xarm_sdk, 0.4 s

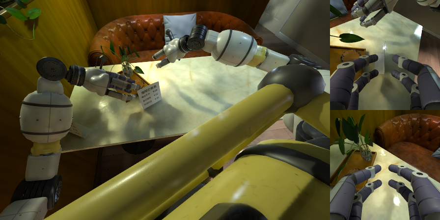R 845 -428 172, 72 26 -64, 34 -94 0, 23, tips 29 -24 235, 29 24 234, -29 24 234, -29 -24 234. L 666 -147 179, -9 -78 -62, -97 -8 24, 46, tips 29 36 235, 29 -36 234, -29 -36 234, -29 36 234. Camera 133 -38 687, 50 -31 -81, -52 -85 0
right.set_servo_cartesian([845.5, -428.2, 172.3, 179.7, -49.9, 20.1])
right.set_gripper_position(97)
right.move_thumb(29.0, -24.2, 234.5)
right.move_index(29.5, 24.4, 234.4)
right.move_middle(-29.5, 24.0, 234.4)
right.move_ring(-29.5, -24.1, 234.5)
left.set_servo_cartesian([666.2, -147.3, 178.9, 159.0, -48.1, -69.2])
left.set_gripper_position(192)
left.move_thumb(29.5, 35.5, 234.6)
left.move_index(29.5, -35.6, 234.3)
left.move_middle(-29.5, -35.6, 234.3)
left.move_ring(-29.5, 35.6, 234.4)

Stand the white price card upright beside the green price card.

right.set_servo_cartesian([845.5, -427.8, 172.6, 179.7, -49.9, 20.1])
right.move_index(29.5, 23.9, 234.5)
right.move_middle(-29.5, 23.5, 234.4)
right.move_ring(-29.5, -23.2, 234.3)
left.set_servo_cartesian([664.5, -163.3, 166.5, 159.0, -48.1, -69.3])
left.set_gripper_position(183)
left.move_thumb(29.5, 33.1, 234.7)
left.move_index(29.5, -33.7, 234.3)
left.move_middle(-29.5, -33.7, 234.3)
left.move_ring(-29.5, 33.2, 234.4)
